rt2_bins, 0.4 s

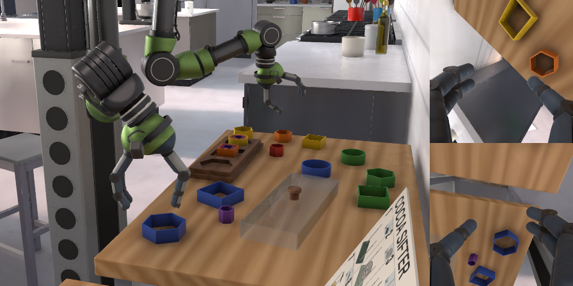R 291 -472 967, 0 1 -100, -96 -26 0, 68, tips 0 -43 145, 12 42 147, -12 42 147. L 382 429 958, 54 36 -76, -71 -30 -64, 74, tips 0 46 146, 12 -45 147, -12 -45 147. Base. Camera 653 -1268 1336, -28 91 -29, 96 30 0

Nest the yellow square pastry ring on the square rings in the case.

0 128 128 128 128 128 128 116 128 128 128 128 128 128 128 128 128 139 123 124 153 182 45 106 128 128 128 128 128 128 128 128 128 128 128 128
